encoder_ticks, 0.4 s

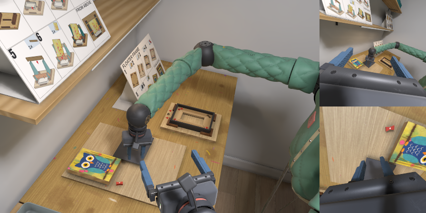R joints 85 17 -96 92 -95 83 -43, 761 114 91, 0 0 -100, 88 48 0, 42. L joints 24 40 37 123 -72 85 -14, 568 486 507, 56 -83 -7, -82 -56 6, 110. Torso joints 672. Base. Camera 504 957 1008, 17 -78 -60, -95 -28 10
3013,2238,960,3096,962,2989,1560,42,2315,2500,2465,3447,1232,3017,1890,110,672,0,0,2048

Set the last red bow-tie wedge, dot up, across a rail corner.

3000,2149,960,2998,956,2985,1580,42,2316,2500,2464,3448,1232,3016,1891,110,672,0,0,2048
